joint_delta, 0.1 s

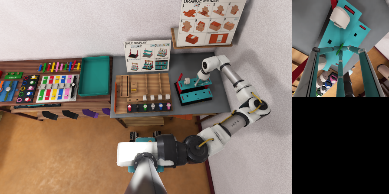R joints 82 66 -93 81 -96 80 5, 529 -452 146, -1 -8 -100, -98 -18 3, 0, tips 0 -9 199, 4 3 199, -5 3 199. Torso joints 455. Base. Camera 35 -12 1154, 36 0 -93, -2 -100 -1

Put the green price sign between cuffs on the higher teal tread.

R494518502527489474519500t500510497i490491495m507493496 B500500500
